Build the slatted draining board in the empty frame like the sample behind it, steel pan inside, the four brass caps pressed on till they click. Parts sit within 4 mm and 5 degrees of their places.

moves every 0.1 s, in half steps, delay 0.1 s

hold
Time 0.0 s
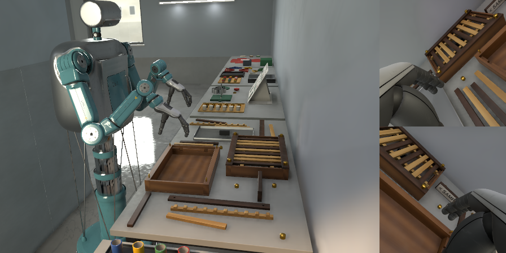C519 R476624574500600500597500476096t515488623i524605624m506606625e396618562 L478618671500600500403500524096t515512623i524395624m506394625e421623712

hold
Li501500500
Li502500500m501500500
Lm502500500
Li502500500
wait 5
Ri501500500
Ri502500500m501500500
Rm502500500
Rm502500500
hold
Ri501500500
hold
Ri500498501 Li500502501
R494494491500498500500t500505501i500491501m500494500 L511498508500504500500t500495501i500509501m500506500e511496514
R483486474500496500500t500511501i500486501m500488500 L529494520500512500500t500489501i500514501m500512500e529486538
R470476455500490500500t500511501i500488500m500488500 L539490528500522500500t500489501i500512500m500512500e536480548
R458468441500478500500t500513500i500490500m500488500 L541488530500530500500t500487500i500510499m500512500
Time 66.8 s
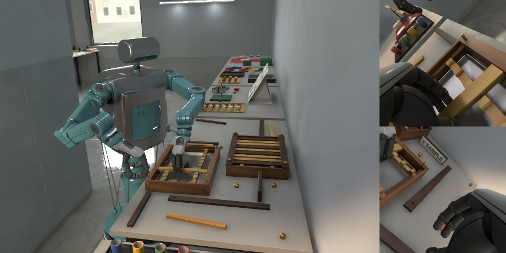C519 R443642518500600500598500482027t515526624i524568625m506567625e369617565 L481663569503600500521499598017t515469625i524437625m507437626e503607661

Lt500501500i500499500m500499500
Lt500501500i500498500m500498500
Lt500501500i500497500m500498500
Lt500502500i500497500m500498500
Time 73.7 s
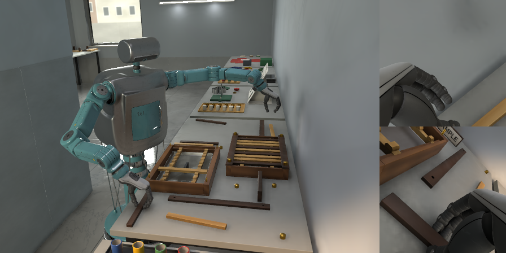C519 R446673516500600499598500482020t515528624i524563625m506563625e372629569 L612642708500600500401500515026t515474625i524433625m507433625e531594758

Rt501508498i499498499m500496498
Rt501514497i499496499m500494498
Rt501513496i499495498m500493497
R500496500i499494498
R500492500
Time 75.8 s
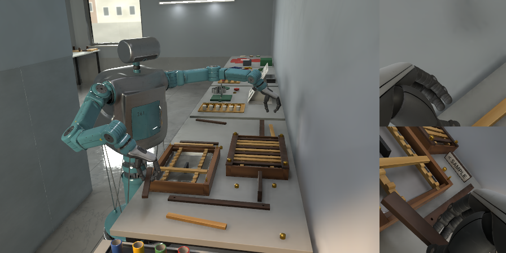C519 R454650530500600499599500514017t515530624i523563625m507562625e378622565 L612642708500600500401500515026t515474625i524433625m507433625e532594758

R529492548500462500500
R530496546500462500500
R529502548502462500500e531498500
R527506548502462500500
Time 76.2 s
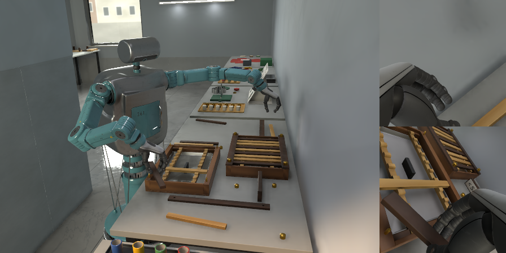C519 R461649542500600500590500544017t515530624i523563625m507562625e385622565 L612642708500600500401500515026t515474625i524433625m507433625e532594758

R528510546500462500500
R530514546500462500500
R527514548500462500500t500512496m499493498
R527512548500462500500
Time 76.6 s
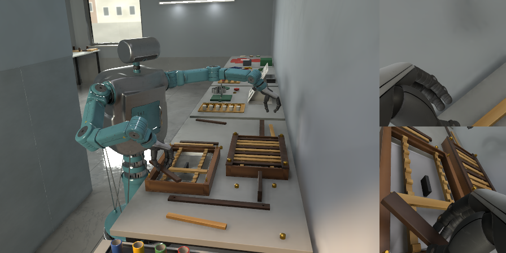C519 R466652550500600500576500565017t515530624i523563625m507562625e393623566 L612642708500600500401500515026t515474625i524433625m507433625e532594758

R528512546500462500500
R530512546502462500500
R529510548502462500500
R529506548500462500500
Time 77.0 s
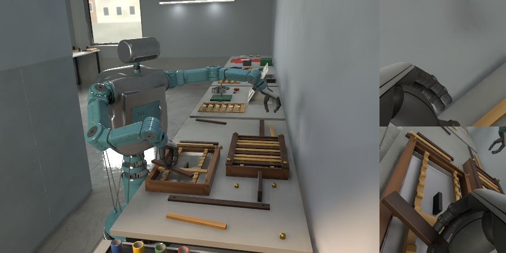C519 R472654561500600500554500584017t515530624i523563625m506562626e403624568 L612642708500600500401500515026t515474625i524433625m507433625e532594758

R529506548500462500500
R531504551500464500500
R531504553500466500500
R527508548500476500500
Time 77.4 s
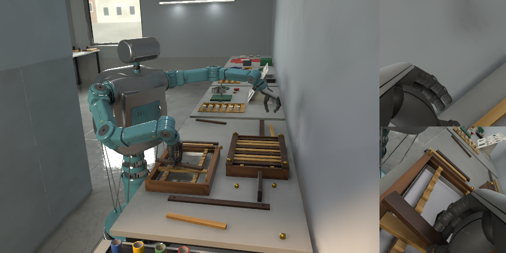C519 R479655573500600500526500597017t515530624i523563625m506562626e413623572 L612642708500600500401500515026t515474625i524433625m507433625e532594758

R523510539500488500500
R514508523
hold
hold
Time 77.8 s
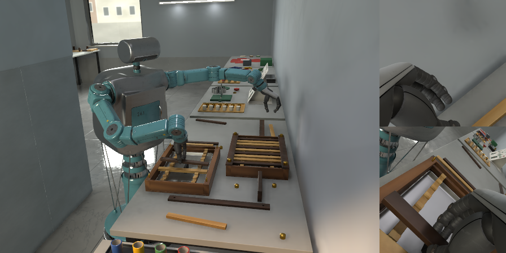C519 R483657579500600500520500598017t515530624i523563625m506562626e417624574 L612642708500600500401500515026t515474625i524433625m507433625e532594758

hold
R498500500499496494500
R496502499498494489500
R496508497496496489500
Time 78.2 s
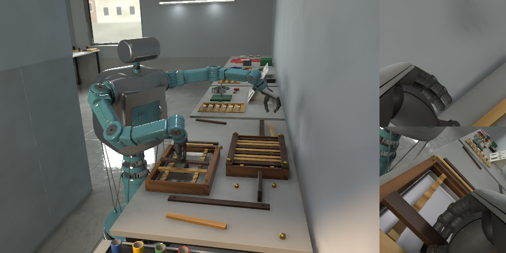C519 R483657579504600500518500598017t515530624i523563625m506562626e415625574 L612642708500600500401500515026t515474625i524433625m507433625e532594758

R499516496498498489500
R500516498498500491500
R498514500498500491500
R496508501
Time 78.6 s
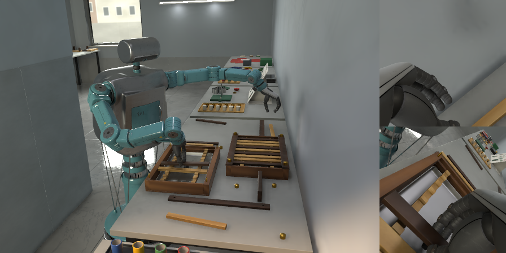C519 R483660578511599498517501598017t515530624i523563625m506562626e412628574 L612642708500600500401500515026t515474625i524433625m507433625e532594758

R494504501
R496506499501500504500
R500510500502500509500
R504510501502500511500t499512497i500495499
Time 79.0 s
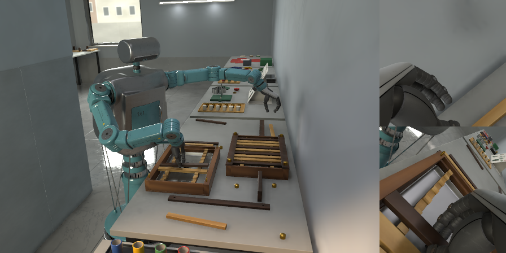C519 R482662578507600499517500598017t515530624i523563625m506562626e412628574 L612642708500600500401500515026t515474625i524433625m507433625e531594758

R502508498500500508500
hold
hold
R500500500
hold
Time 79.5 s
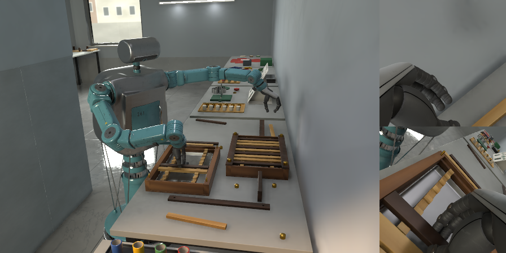C519 R482663578505600499517501598017t515530624i524563625m506562626e414627574 L612642708500600500401500515026t515474625i524433625m507433625e532594758

Rt500509498i499496499m500495498 Lt500502499i500497500m500497500
Rt500503499i500499499m500498499
Rt500499500i500501500m500501500 Lt500502500
Rt500499500i500501500m500501500
Rt500498500i500502500m500502500
Rt500498500i500502500m500502500
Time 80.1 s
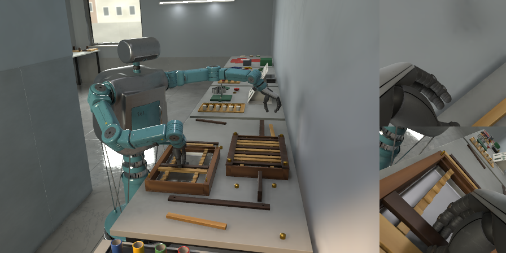C519 R482663578505600499517501598021t515529624i524565625m506564626e414627574 L612642708500600500401500515031t515476625i524430625m507430625e532594758

hold
Rt500497500
R500498500 L500504500
R500488500 L498522498
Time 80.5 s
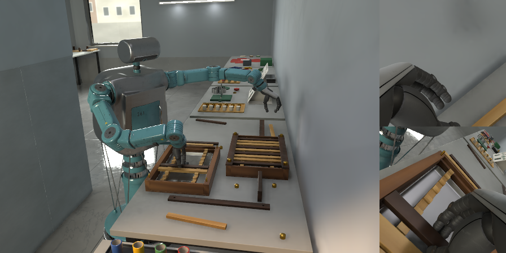C519 R482663578505600499517501598023t515528624i524566625m506566626e414627574 L612642708500600500401500515031t515476625i524430625m507430625e532594758

R500476498t500497500 L499544496
R496460491502502500500 L498566491
R488448479502506500500t500501500m500502499e488464479 L498578491
R473448458502516502500m500501499e467460469 L498570491
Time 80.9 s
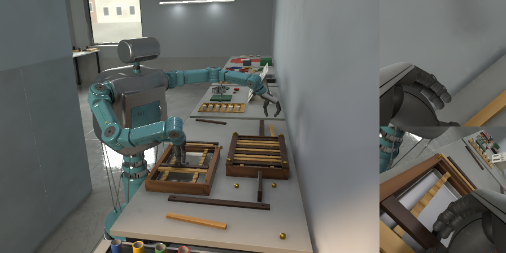C519 R481655576505600499519500598025t514526624i524566625m506566626e413623572 L612655707500600500401500515031t515476625i524430625m507430625e532597757

R461456437502530502500i500501500e455470469 L497552493
R457466428502536502500e452482474 L499530496
R455472426501536504500e453482479
R455476426501536504500
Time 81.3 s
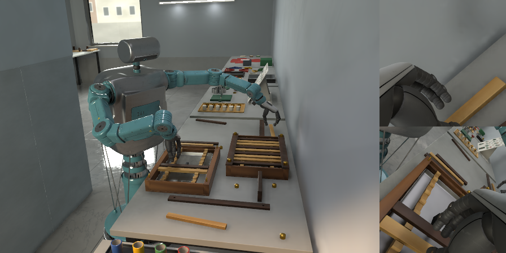C519 R472647561502600499542500591025t515527624i524567625m506567625e403618566 L612663706500600500401500515031t515476625i524430625m507430625e533600756

R457476428502534502500
R464480442502524502500
R473486458500514502500
R488492477
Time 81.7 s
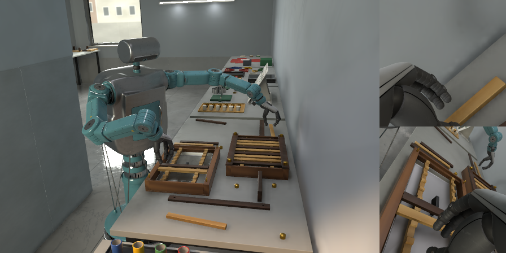C519 R464642549500600500558500581025t515527624i524567625m506567625e397614564 L612662706500600500401500515031t515476625i524430625m507430625e533599756

hold
R500500500500500500500
hold
L500502500
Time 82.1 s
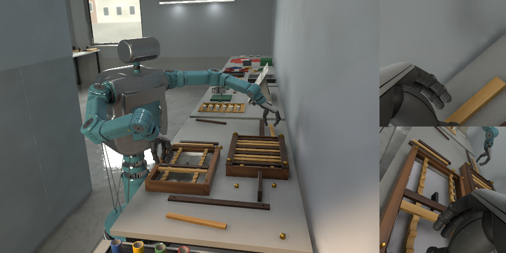C519 R464642548500600500559500581025t515527624i524567625m506567625e397614564 L612662706500600500401500515031t515476625i524430625m507430625e533599756

L508516502
L514534501
L515540499
L508538500
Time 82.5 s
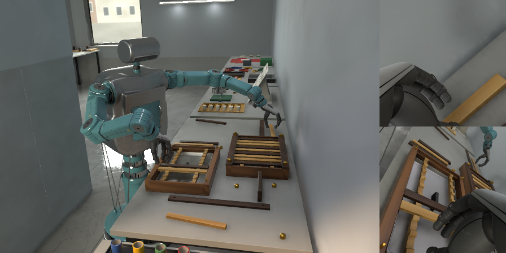C519 R464642548500600500559500581025t515527624i524567625m506567625e397614564 L614669706500600500401500515031t515476625i524430625m507430625e534602753

L502530500
L500522500
hold
L500504500
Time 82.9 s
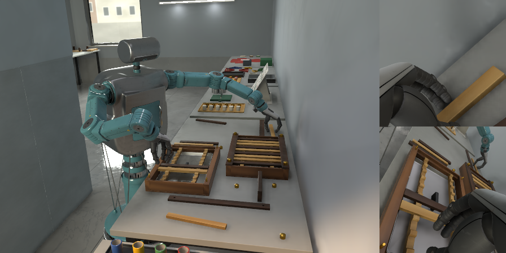C519 R464642548500600500559500581025t515527624i524567625m506567625e397614564 L614673706500600500401500515031t515476625i524430625m507430625e534604751

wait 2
Lt500494500i500504500m500504500
hold
Li500504500m500504500
Lt500495499i500504500m500504500
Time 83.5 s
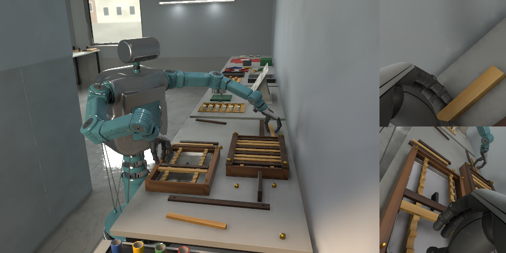C519 R464642548500600500559500581025t515527624i524567625m506567625e397614564 L614673706500600500401500515023t515471625i524434625m507434625e534604751

Lt500495499i500504500m500504500
Lt500496500i500504500m500505500
Lt500498500i499500500m499501500
Lt501493498i499502499m499502499
Lt501488496i499504498m499504497
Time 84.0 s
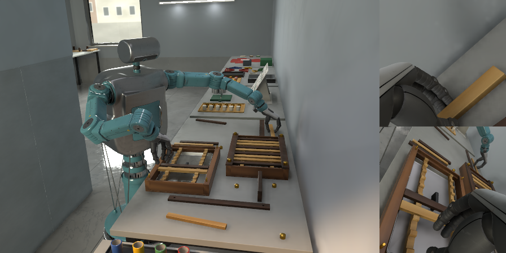C519 R464642548500600500559500581025t515527624i524567625m506567625e397614564 L614673706500600500401500515019t515470625i523436625m506436626e534604751

Lt501487496i500505498m500505497
L500498500i500506499m500507498
L500494500
L500486500
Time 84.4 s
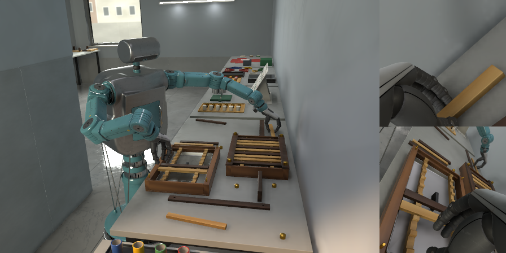C519 R464642548500600500559500581025t515527624i524567625m506567625e397614564 L614672706500600500401500515017t515468624i524436625m506436625e534603751

L500480500i499506498
L500474500
L500468500
L500472500
